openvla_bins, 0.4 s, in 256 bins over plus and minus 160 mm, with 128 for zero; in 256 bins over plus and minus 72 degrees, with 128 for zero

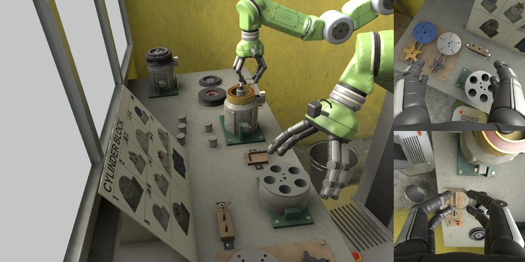R 193 -195 1143, 7 82 57, -99 14 -8, 28, tips 19 -21 147, 18 22 147, -18 22 147, -18 -23 147. L 213 78 629, -42 86 30, -48 -49 72, 126, tips 18 74 147, 18 -74 147, -18 -74 147, -18 74 147. Base. Camera 637, -8 -82 -57

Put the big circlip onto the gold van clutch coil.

109 109 61 129 130 130 26 128 128 128 128 128 128 128 128 128 128 128 128 128 128 128 128 128 128 255 128 128 128 128 128 128 128 128 128 128 128 128 128 128 128
